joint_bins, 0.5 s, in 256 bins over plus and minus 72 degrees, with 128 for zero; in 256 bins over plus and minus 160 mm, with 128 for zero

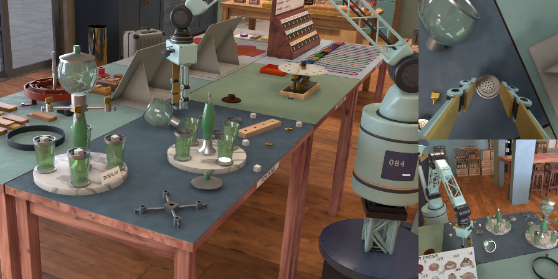R joints 89 45 86 0 49 -35, 44 -879 60, 0 0 -100, -81 -58 0, 58. Torso joints 18. Camera 2210 -547 738, -93 -9 -36, -11 99 5

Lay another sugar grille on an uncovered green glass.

116 121 132 128 131 141 82 128
